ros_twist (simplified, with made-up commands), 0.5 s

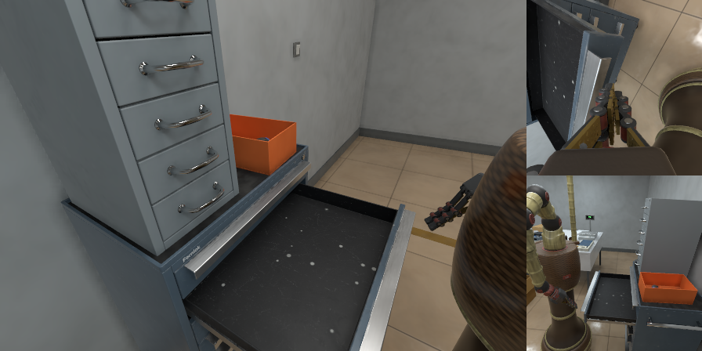R 335 -21 81, 22 61 -76, -24 -72 -65, 0. Camera -155 561 606, 86 -14 -49, -19 -98 -6

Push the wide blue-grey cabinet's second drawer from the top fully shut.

twist: {linear: {x: 0.000, y: 0.001, z: -0.008}, angular: {x: 0.01, y: 0.01, z: -0.04}}
gripper: {position: 0.000}
